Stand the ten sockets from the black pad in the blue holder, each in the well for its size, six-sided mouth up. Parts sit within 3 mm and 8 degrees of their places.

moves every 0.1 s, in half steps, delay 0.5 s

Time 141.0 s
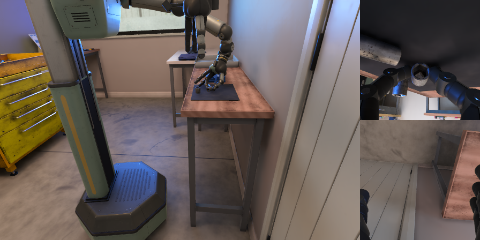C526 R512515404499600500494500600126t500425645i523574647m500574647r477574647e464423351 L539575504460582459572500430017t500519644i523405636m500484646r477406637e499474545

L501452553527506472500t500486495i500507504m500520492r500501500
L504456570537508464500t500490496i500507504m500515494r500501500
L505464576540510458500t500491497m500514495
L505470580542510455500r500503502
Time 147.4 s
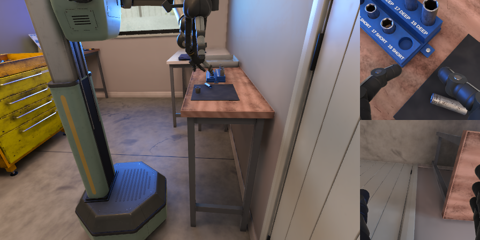C526 R512515404499600500494500600126t500425645i523574647m500574647r477574647e463424352 L537558534555576535554500416045t500532645i523400631m500469646r477402634e495461568

L469520430489500514500r500495496
L477524447492500513500
L485522469495500507500r500496496
L492516486495500503500r500496497
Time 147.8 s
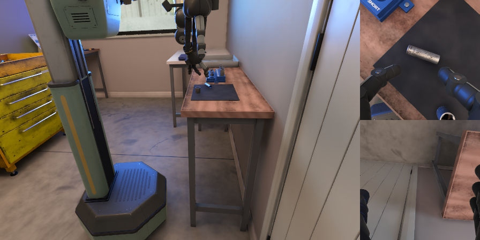C526 R512515404499600500494500600126t500425645i523574647m500574647r477574647e464423352 L528559513542586527554500416045t500532645i523398630m500469646r477405635e499450550

L494508497
hold
hold
hold
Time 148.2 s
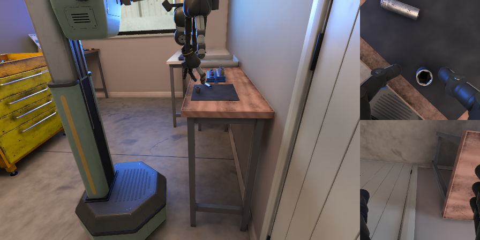C526 R512515404499600500494500600126t500425645i523574647m500574647r477574647e464424352 L521563497531593521554501416045t500532645i523397629m500469646r477401632e501454541

hold
hold
L499498504
hold
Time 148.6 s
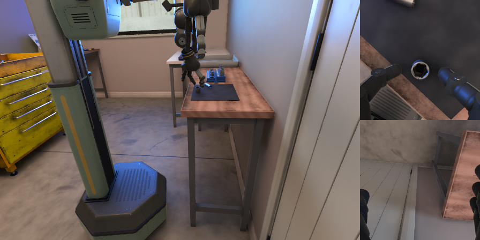C526 R512515404499600500494500600126t500425645i523574647m500574647r477574647e464423352 L520566495530594519554500416045t500532645i523397629m500469646r477398630e501456541

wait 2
L498508500t500497500m500503500
L496518499t500494500m500507500
L496522499t500490500m500510500
L496520499t500489500m500511500
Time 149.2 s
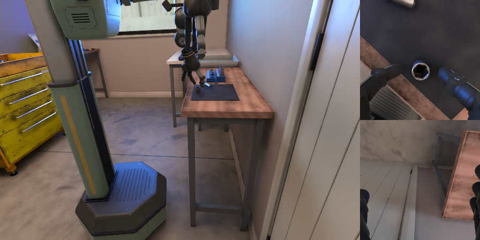C526 R512515404499600500494500600126t500425645i523574647m500574647r477574647e464424352 L521566496530593519554500416045t500532645i523397629m500469646r477397629e501456541

L496514499t500489500m500510500
L498508502t500495499i500501501m500508498r500501501
Lt500488496i500505505m500520492r500505504
Lt500480491i500506505m500532483r500506505
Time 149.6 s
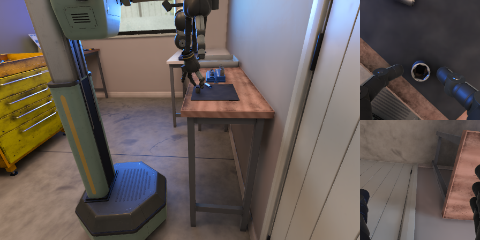C526 R512515404499600500494500600126t500425645i523574647m500574647r477574647e464424352 L520568495530593519554500416038t500529645i523397629m500473646r477397629e501457540

Lt500478490i500506505m500533482r500506505
Lt500477490i500506505m500533482r500506505
Li500506505r500506505
Li500507505r500507505
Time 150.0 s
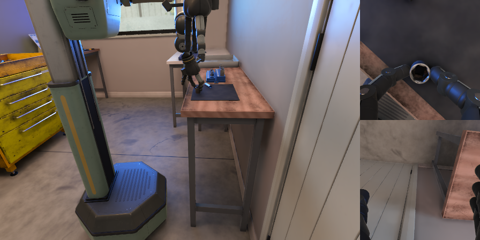C526 R512515404499600500494500600126t500425645i523574647m500574647r477574647e464423352 L520571495530593519554500416022t500521645i523398630m500481646r477398630e501460540

L498496502r500507504
L499482504
L502468511i500503502r500505503
L513458533i500503502r500507504
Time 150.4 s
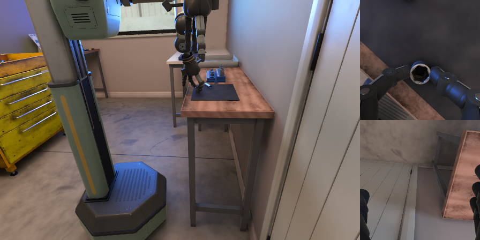C526 R512515404499600500494500600126t500425645i523574647m500574647r477574647e464424352 L520571495530593519554500416019t500520644i523405636m500483646r477405636e501460540

L525456557
L533464579
L539472590
L541478594
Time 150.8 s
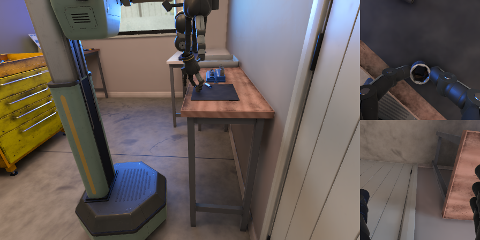C526 R512515404499600500494500600126t500425645i523574647m500574647r477574647e464424352 L521569496530593519554500416019t500520644i523411640m500483646r477413641e501459540

L543482595e475478573
L542486597
L543490595
L543498595
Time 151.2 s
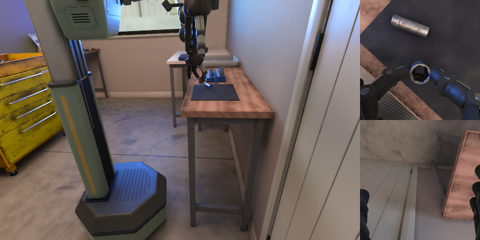C526 R512515404499600500494500600126t500425645i523574647m500574647r477574647e464423352 L527561509530593519554500416019t500520644i523414642m500483646r477419644e499452552

L541502590e469520562
L536510583e473526552
L529516570e482524533
L519520544
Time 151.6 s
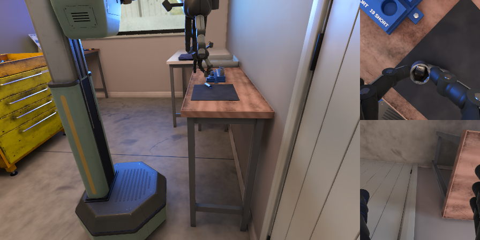C526 R512515404499600500494500600126t500425645i523574647m500574647r477574647e464423351 L536558529530593519554500416019t500520644i523414642m500483646r477419644e494447569

L507520519
L501512506
hold
hold
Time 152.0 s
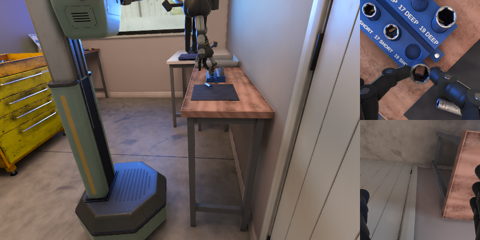C526 R512515404499600500494500600126t500425645i523574647m500574647r477574647e464423351 L545559548530593519554500416019t500520644i523414642m500483646r477419644e487450582

hold
hold
hold
L498498498
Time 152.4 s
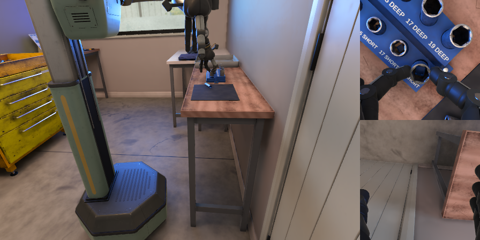C526 R512515404499600500494500600126t500425645i523574647m500574647r477574647e464423351 L547563552530593519554500416019t500520644i523414642m500483646r477419644e486453584

hold
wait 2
L498500500
L498504500
L500508500502500500500
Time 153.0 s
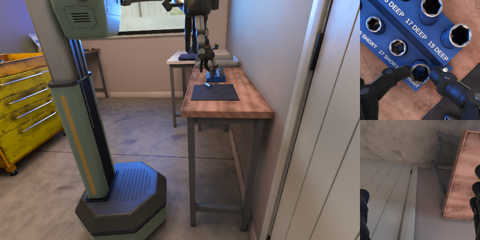C526 R512515404499600500494500600126t500425645i523574647m500574647r477574647e464423351 L547563552530593519554500416019t500520644i523414642m500483646r477419644e486453584

L498508500
L498508500
L498508502
L498508502
L498506502
L498508500
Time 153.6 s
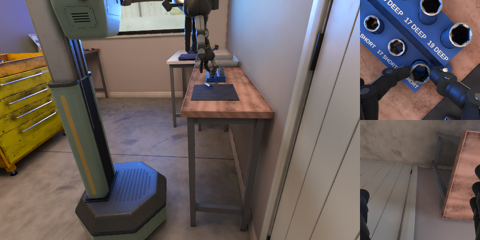C526 R512515404499600500494500600126t500425645i523574647m500574647r477574647e464423351 L548564551530593520554500416019t500520644i523414642m500483646r477419644e487454583

L498508500
L498508500
L498508502
L498506502e500516502
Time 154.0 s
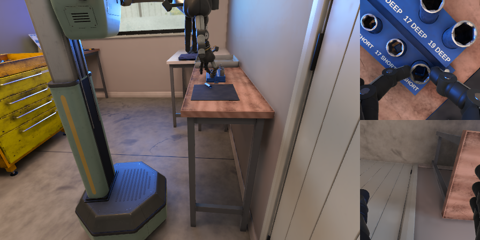C526 R512515404499600500494500600126t500425645i523574647m500574647r477574647e464423351 L548566551530593520554501416019t500520644i523414642m500483646r477419644e487455583

hold
hold
hold
Lt500488496m500518493
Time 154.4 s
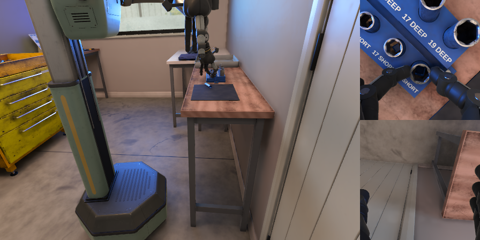C526 R512515404499600500494500600126t500425645i523574647m500574647r477574647e464423351 L548568551530593520554501416019t500520644i523414642m500483646r477419644e487456582

L498500502t500501500m500501500
Lm500499500
Lt500501500
L498498500t500501500
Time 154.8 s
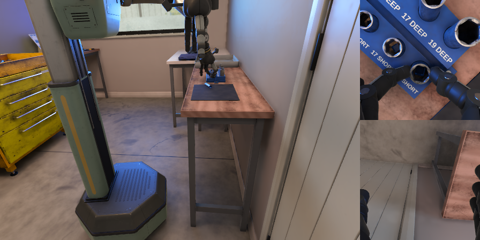C526 R512515404499600500494500600126t500425645i523574647m500574647r477574647e464423351 L548569551530593520554500416019t500519644i523414642m500483646r477419644e487458583

L498496500t500502500m500500499
L498484500t500506500i500499499m500496499r500499499
L496468497498500502500t500511501i500492494m500490500r500489493
L491456480495504507500t500513501i500491493m500487501r500486492
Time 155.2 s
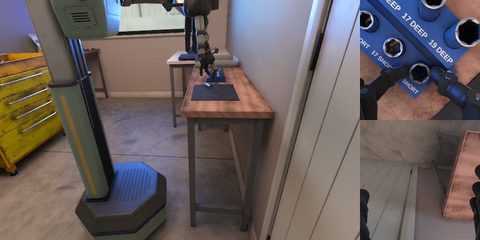C526 R512515404499600500494500600126t500425645i523574647m500574647r477574647e464423352 L548569552530593520554501416023t500521644i523414642m500480646r477419644e487458583

L485456457492510513500t500513501i500489492m500487501r500487491
L477468433489518518500t500512500i500490492m500488500r500488491
L473486418488522524500t500512500i500492494m500489500r500495496
L472504414487522528500t500513500m500488500
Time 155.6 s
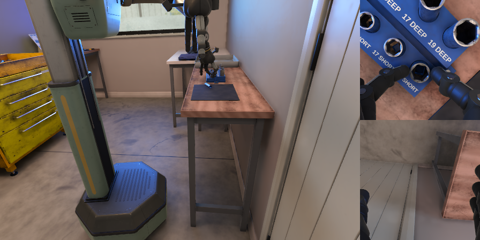C526 R512515404499600500494500600126t500425645i523574647m500574647r477574647e464423351 L548567551530593520554501416028t500524644i523414641m500478646r477419644e487457583

L474516416487520526500m500491500r500496497
L477526431490516523500r500496496
L483532448493514517500r500496496
L487530467496508510500
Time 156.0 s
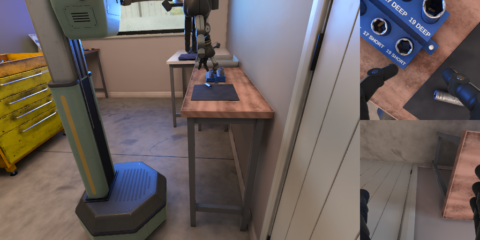C526 R512515404499600500494500600126t500425645i523574647m500574647r477574647e464423351 L544559540521597511546500411057t500538645i523401632m500463646r477404635e487453582

L492524486497504504500
L496512497
L498504502
hold
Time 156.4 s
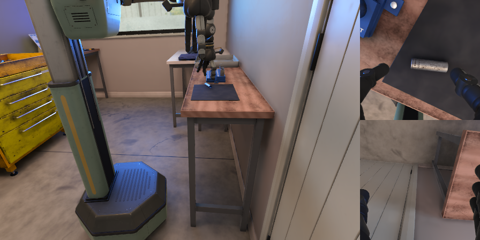C526 R512515404499600500494500600126t500425645i523574647m500574647r477574647e464423351 L539564523503600502533500406077t500548645i523398629m500453646r477401633e493455573

hold
L498510500t500498500m500502500
L498522500t500497500m500504500
L498530500t500490500i500502502m500514500r500498498
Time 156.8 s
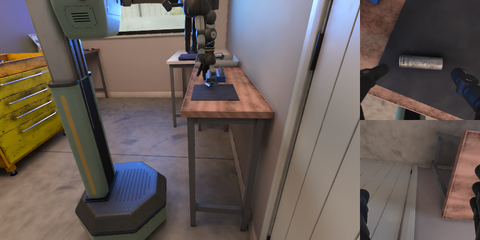C526 R512515404499600500494500600126t500425645i523574647m500574647r477574647e464423351 L538568520500600500530500405078t500549645i523398629m500453646r477401633e495459568

L498526502t500498500i500500499m500502500r500496496
L497518504t500494500i500501500m500509500r500497497
L498508502500500500500t500502500i500498498m500495500
L498504502i500498498
Lt500503500i500498498m500494500e501498494
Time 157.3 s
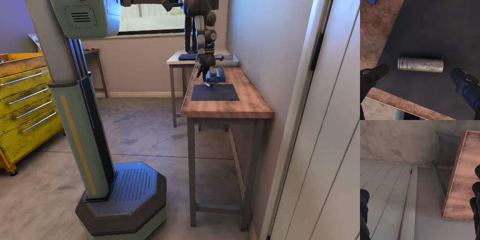C526 R512515404499600500494500600126t500425645i523574647m500574647r477574647e464423351 L537571520500600500530500405076t500548645i523398629m500454646r477401633e495461568

Li500497498m500494500
Lt500504500i500497498
Lt500499500i500496496m500501501r500495495
L498500502t500495500m500505501
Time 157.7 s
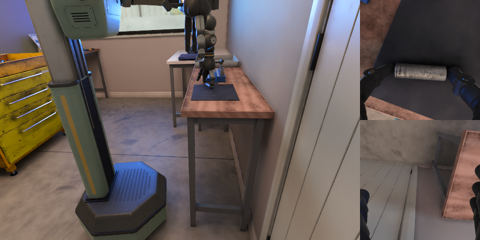C526 R512515404499600500494500600126t500425645i523574647m500574647r477574647e464423351 L537575520500600500530500405065t500543645i523401633m500460647r477403634e495463567

Lt500492500m500509501
Lt500495500m500505500
L498500500t500495500
Lt500495500m500505500
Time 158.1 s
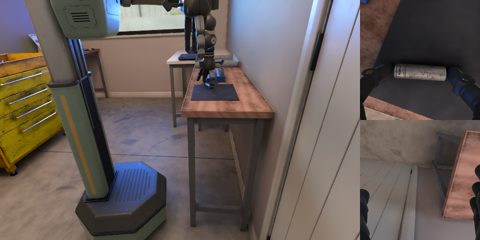C526 R512515404499600500494500600126t500425645i523574647m500574647r477574647e464423352 L538575520500600500530500405067t500543645i523400632m500458646r477403634e495462567

Lt500495500m500505500
hold
Lt500495499m500508499
Lt500486497i500498499m500523495r500498498
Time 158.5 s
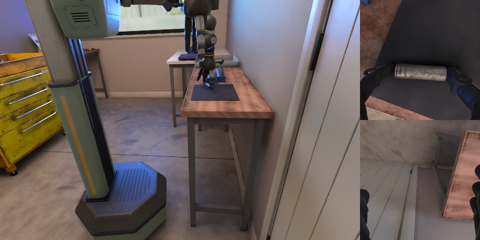C526 R512515404499600500494500600126t500425645i523574647m500574647r477574647e464423352 L538574520500600500530500405061t500539645i523402633m500460647r477402634e495462566

Lt500477494i500502501m500536489r500501501
Lt500475493i500505504m500537487r500504503
Lt500474493i500506505m500537487r500505503
Lt500477494i500507505m500535489r500505503
Lt500478495m500533490r500506504
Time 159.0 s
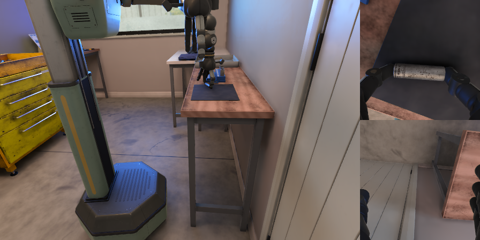C526 R512515404499600500494500600126t500425645i523574647m500574647r477574647e464423351 L538574520500600500530500405055t500536645i523402633m500463647r477402634e495462566

Lt500480495i500504503m500531491r500507504
L498496502t500481496i500505503m500529492r500507504
L498484502500498500500t500482496m500528492r500506503
L497472504500492500500i500502501r500506503
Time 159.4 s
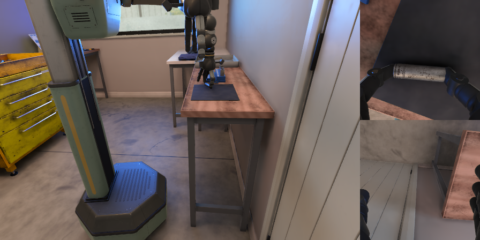C526 R512515404499600500494500600126t500425645i523574647m500574647r477574647e464423351 L538575520500600500530500405051t500534644i523406637m500465646r477408638e495462566

L495468505500478500500i500502501r500505503
L491472507500462500500i500502501r500505502
L488478508500448500500i500503501
L488484510500440500500
